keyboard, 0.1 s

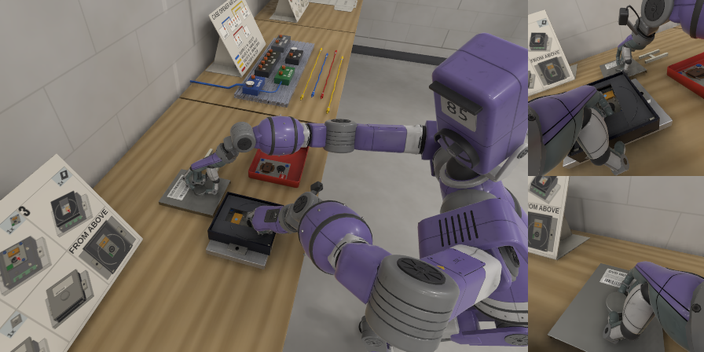R -169 733 677, -12 89 -43, -96 0 27, 20, tips 17 23 106, 17 73 107, 6 44 68, -10 41 61. L 42 706 533, 9 95 29, 96 -2 -27, 32, tips 15 -15 109, 17 -78 108, 6 -45 62, -10 -43 55. Base. Camera 1603, 2 69 72, 100 -4 0

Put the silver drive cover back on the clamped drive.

R> d1 r3 x15 L> r7 middle 0 1 1
